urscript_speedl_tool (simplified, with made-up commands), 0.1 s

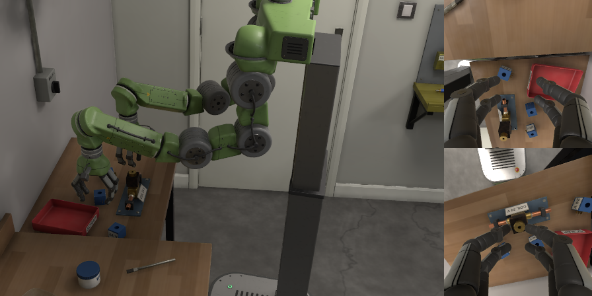R -269 1009 1521, 0 100 0, -29 0 -96, 23, tips 18 -20 147, 18 20 146, -18 20 146, -18 -20 147. L -339 995 1298, 0 100 1, -99 0 13, 60, tips 18 38 147, 18 -38 147, -18 -38 147, -18 38 147. Base. Camera 1164, 2 53 85, 100 -4 0

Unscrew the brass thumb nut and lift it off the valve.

right: speedl(in_tool([0.015, 0.005, 0.039, -0.03, -0.01, 0.33]), a=5)
right: rq_move(207)
right: set_thumb([0.000, 0.000, 0.000])
right: set_index([0.000, 0.000, 0.000])
right: set_middle([0.000, 0.000, 0.000])
right: set_ring([0.000, 0.000, 0.000])
left: speedl(in_tool([0.000, 0.000, 0.000, 0.00, 0.00, 0.00]), a=5)
left: rq_move(133)
left: set_thumb([0.000, 0.000, 0.000])
left: set_index([0.000, 0.000, 0.000])
left: set_middle([0.000, 0.000, 0.000])
left: set_ring([0.000, 0.000, 0.000])
set_base([0.000, 0.000, 0.00])
